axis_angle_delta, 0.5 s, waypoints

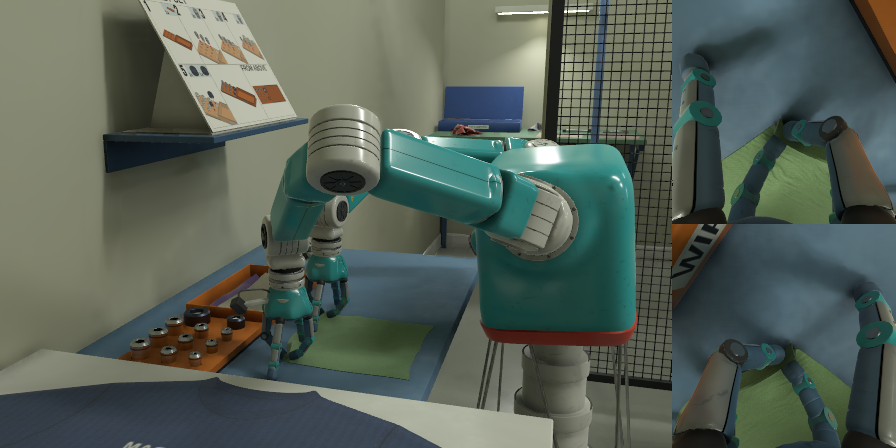R 439 85 8, 1 0 -100, -100 -3 -1, 2, tips 0 -9 119, 76 0 122, 0 6 118, -80 0 120. L 432 299 9, 0 -1 -100, 100 5 0, 1, tips 0 8 119, 81 0 120, 0 -7 118, -77 0 121. Base. Camera -11 1328 488, 32 -92 -22, -95 -32 -1

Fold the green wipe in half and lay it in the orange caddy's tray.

right position: -0.6 0.0 -0.3; rotation: -0.65 0.71 0.26 0.3; gripper: 0.0; thumb: 0.0 0.4 0.0; index: -0.1 0.0 0.0; middle: 0.0 -0.3 0.0; ring: 0.5 0.0 0.2
left position: -0.6 0.1 -0.3; rotation: 0.71 0.60 -0.36 0.7; gripper: 0.0; thumb: 0.0 -0.4 -0.1; index: 0.4 0.0 -0.3; middle: 0.0 0.5 -0.1; ring: 0.2 0.0 0.1
base: 0.0 0.0 0.0
